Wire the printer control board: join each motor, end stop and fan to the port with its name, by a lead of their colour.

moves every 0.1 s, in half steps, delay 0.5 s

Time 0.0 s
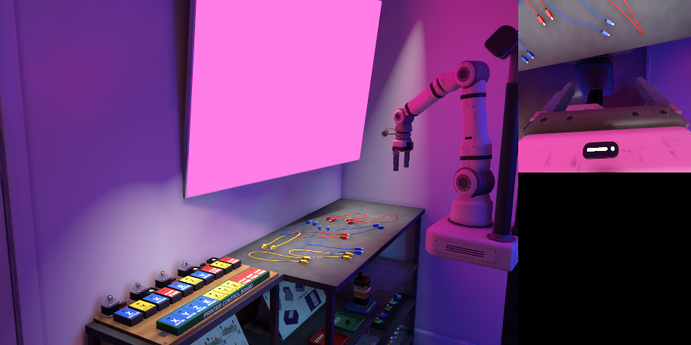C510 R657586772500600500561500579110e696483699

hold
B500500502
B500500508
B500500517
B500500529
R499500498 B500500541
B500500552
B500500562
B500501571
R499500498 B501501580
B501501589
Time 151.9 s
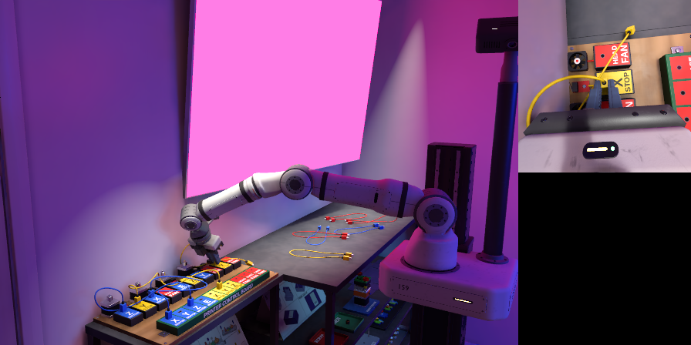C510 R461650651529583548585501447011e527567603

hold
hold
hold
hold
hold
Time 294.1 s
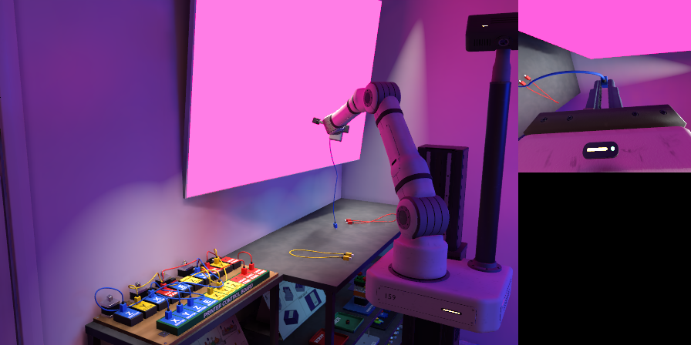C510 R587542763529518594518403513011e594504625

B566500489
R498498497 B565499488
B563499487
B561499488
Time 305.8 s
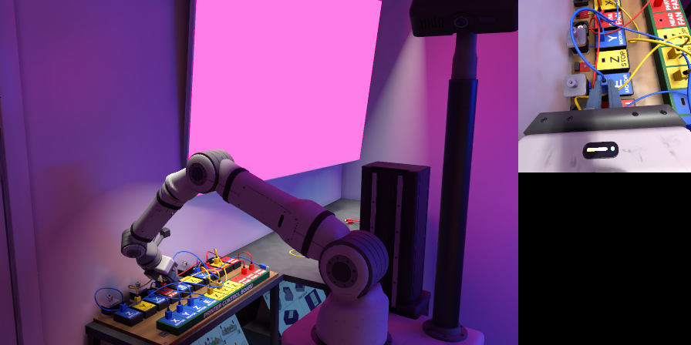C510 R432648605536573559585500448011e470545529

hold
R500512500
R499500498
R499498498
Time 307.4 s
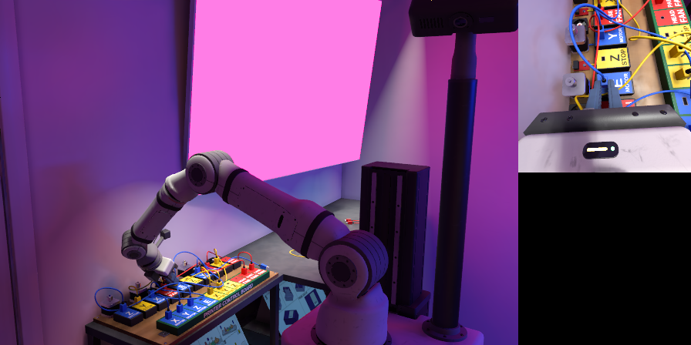C510 R432649605536573558585500448011e470546529

hold
hold
hold
hold
hold
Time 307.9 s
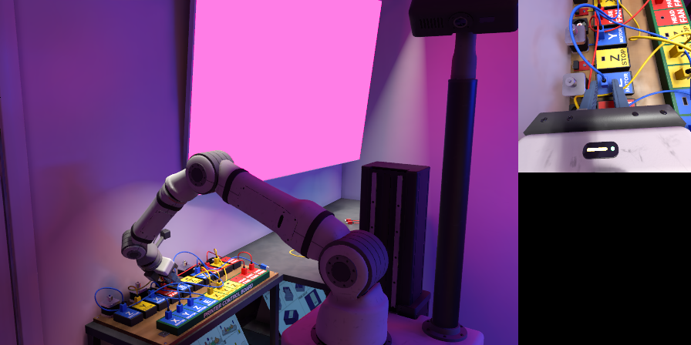C510 R432649605536573558585500448025e470546529

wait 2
R496478488497494502500
R491454476492484506500
R488428466490476510500
R490414465487474510500
R498404478486472501500
R509404498485470491500
R519408511486470486500
R524412514486472483500
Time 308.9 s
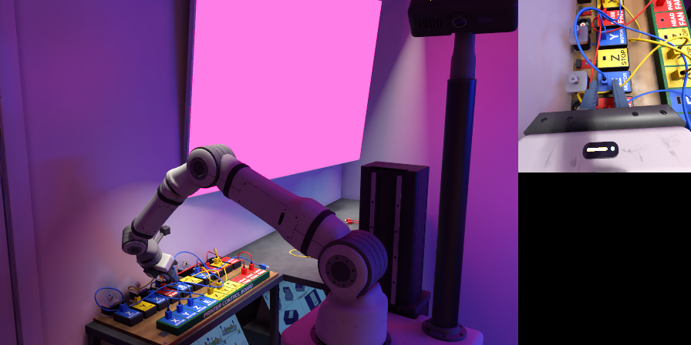C510 R431642601529576558589501455025e474535526

R531418513485472481500
R538426516485472481500
R547436517485472481500
R555444515482474481500
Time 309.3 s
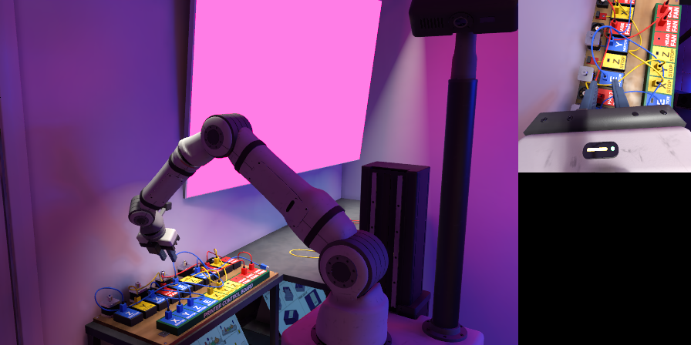C510 R431624598518581556596498472025e481522522

R565452514479476481500
R572460517479476481500
R579470516479478481500
R587478513477480480500
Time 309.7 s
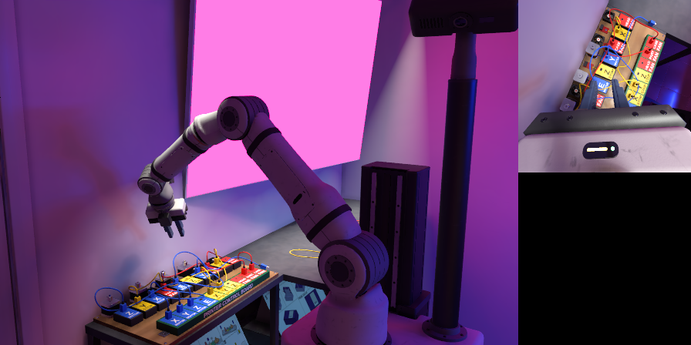C510 R437607601517585550598484494025e491512520

R595486514473482483500
R601492514472482484500
R604496514470484485500
R604498514470484488500
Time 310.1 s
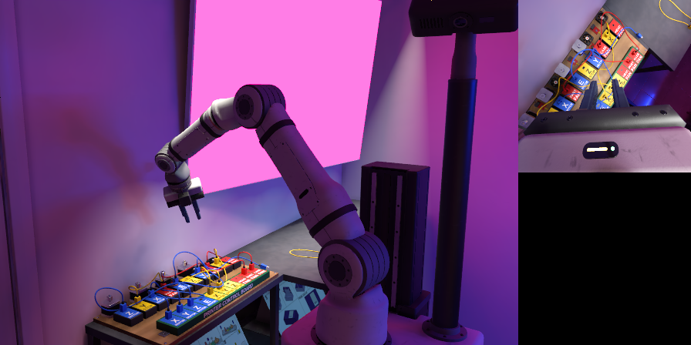C510 R451596604520589541594471516025e500506521

R604498514471486492500
R600498513472486494500
R580498510476488496500
R555498508483492498500
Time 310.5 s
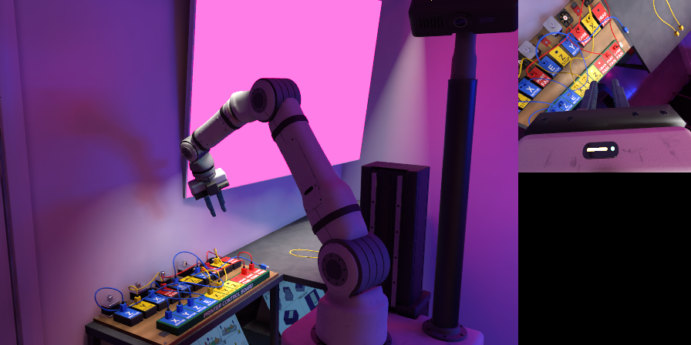C510 R471593607527592528587464535025e509503523

R528498503492496499500
hold
hold
hold
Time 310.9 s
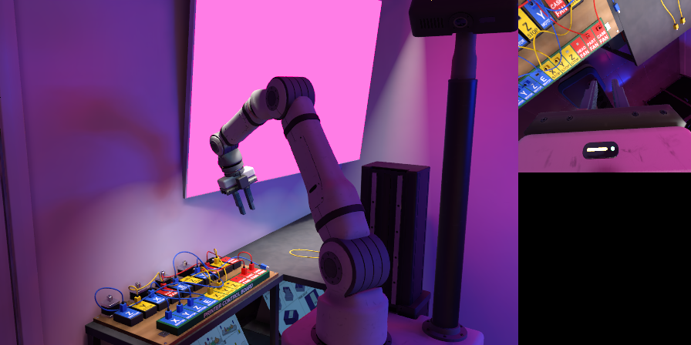C510 R493592610530595510580469552025e517502528

hold
R500500500 B496500501
B488500503
B479500505
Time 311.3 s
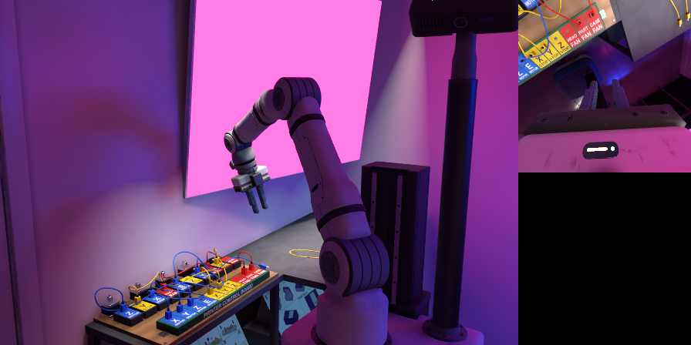C510 R501592611531595504577473557025e520502530

B472500508
B465499511
B460499514
B456499514
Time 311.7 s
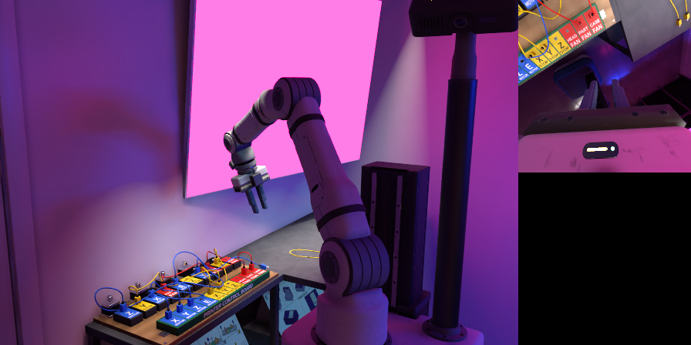C510 R501592611531595504577473557025e521502531

B455498514
B455498514
B457498511
B461497508
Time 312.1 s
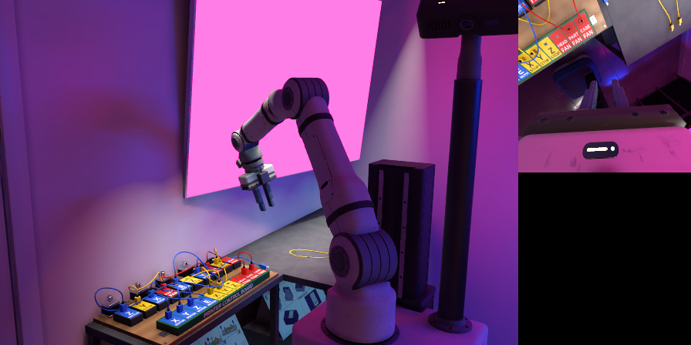C510 R507592620531595504577473558025e527502539

B466497505
B474496501
B482496495
B490495493
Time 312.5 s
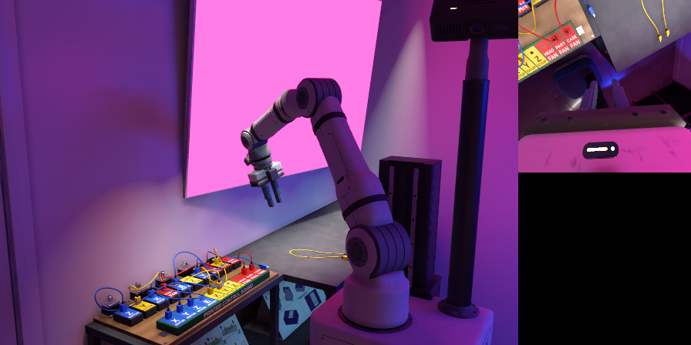C510 R514592633531595505575473561025e537502553

hold
hold
hold
hold
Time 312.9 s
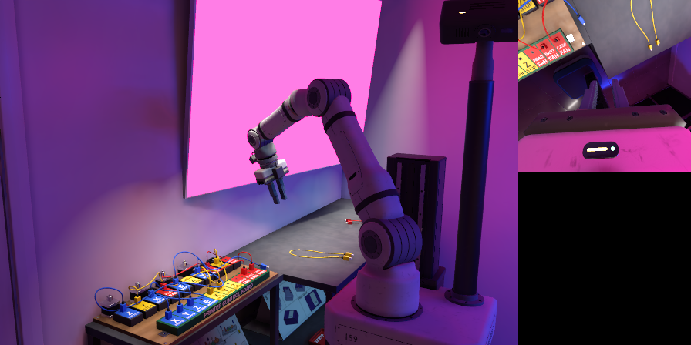C510 R518592643530595506572473563025e544502564

hold
R500522500495494497500 B500500500
R500548500488488494500
R500574503481482489500
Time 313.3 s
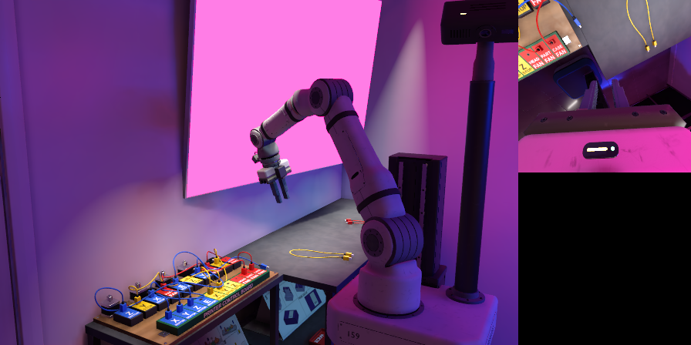C510 R520592646530595506573473563025e546502567

R502588503478478489500
R502598503476476489500
R505600506476476489500
R505600506475476492500
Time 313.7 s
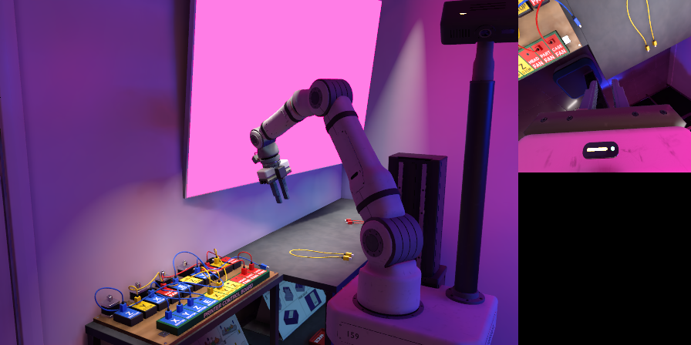C510 R520594645531595505572473564025e545503567

R504596505477478493500
R504578505482482497500
R501562507485486497500
R492562512485484497500
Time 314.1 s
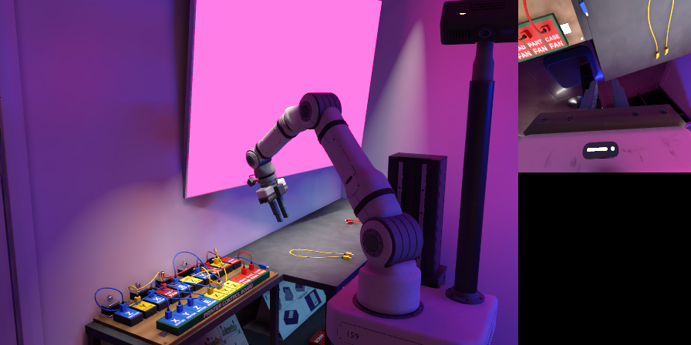C510 R521612646538592496559479578025e539513577

R479570519482484497500
R463558524483486495500
R451540529489488496500
R447520530495492497500
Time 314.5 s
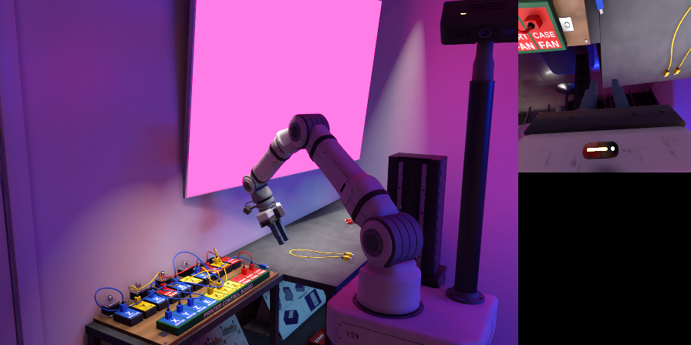C510 R522632647545588487544491589025e534528588

R446510528
R446504528502500499500
R450502527503500498500
R453502525504500499500
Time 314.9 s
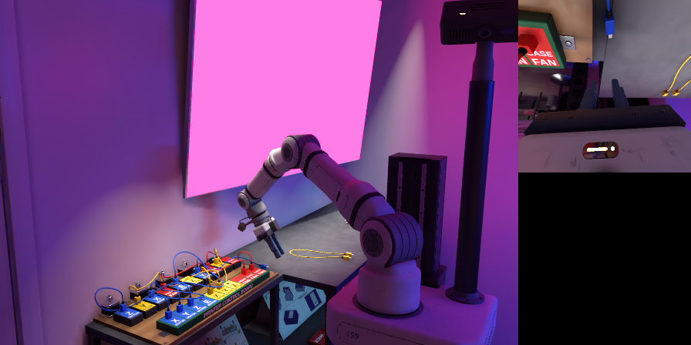C510 R517645651549585480534502594025e528545595

R459506520505500503500
R471510515505500503500
R483514511
R491510505
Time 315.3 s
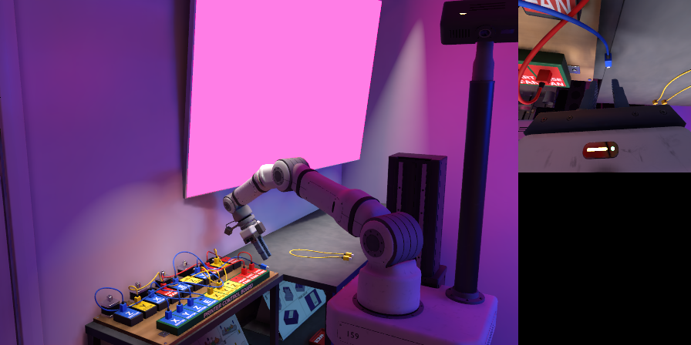C510 R506648658551584480531503595025e522562597

hold
hold
hold
R520500499502500506500
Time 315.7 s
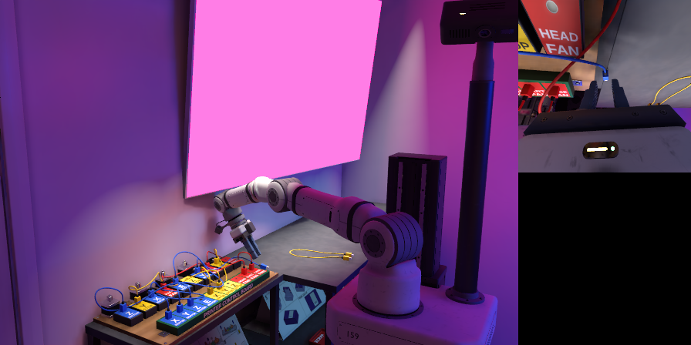C510 R497649662551585483531501595025e518577597

R540500496504500512500
R542506495504502512500
R526526494503502507500
R512534498
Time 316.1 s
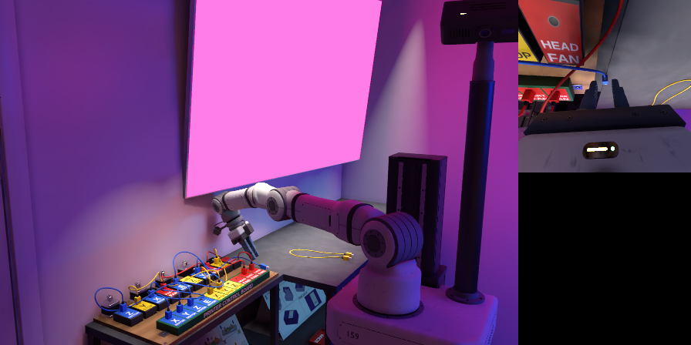C510 R496651663551585483531500595025e518582597

R504526499501500502500
R500514500
hold
R500500500
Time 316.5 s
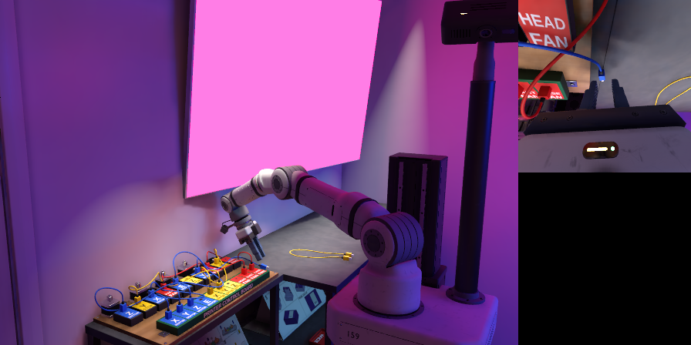C510 R503651662545588485532500595025e522565598

hold
R500500500500500500475
hold
hold
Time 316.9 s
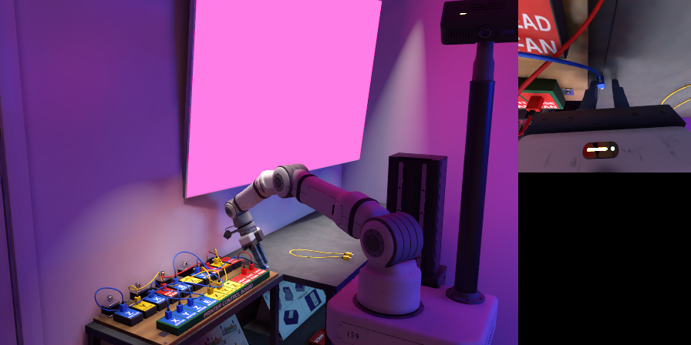C510 R504657662544589486532500595025e523565598

hold
hold
hold
hold
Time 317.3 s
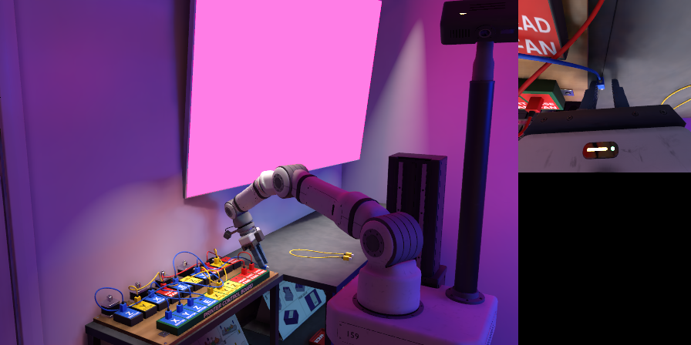C510 R504657662544589486532500595025e523565598

hold
R502488493502500503500
R506476485505500506500
R510460477507500509500
R512452473510498513500
R511438463507492518500
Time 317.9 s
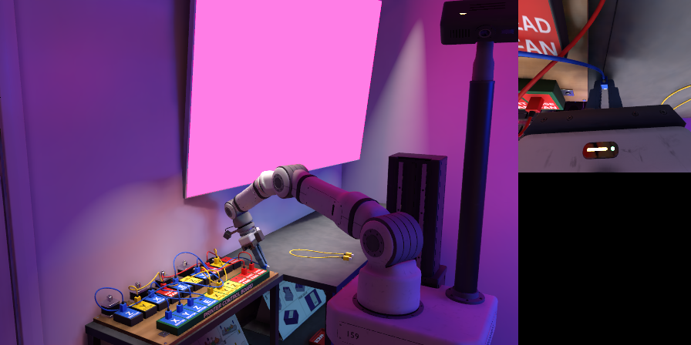C510 R504657662544589486532500595011e523565598

R511430453500486523500
R510424446497480525500
R508424440496476527500
R503428436495474529500
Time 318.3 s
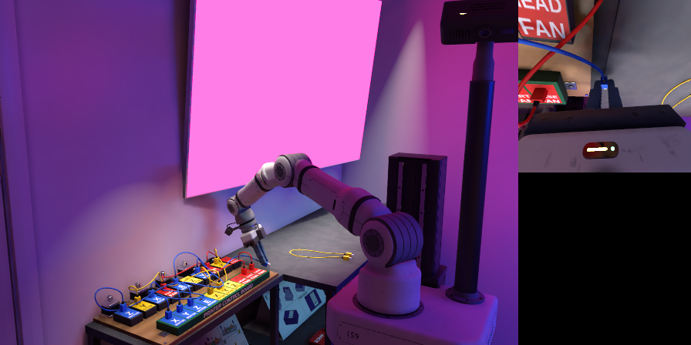C510 R505653659540591489532498595011e524554596

R498436433495472529500
R492444432496472527500
R485450430496472527500
R478458428494470525500
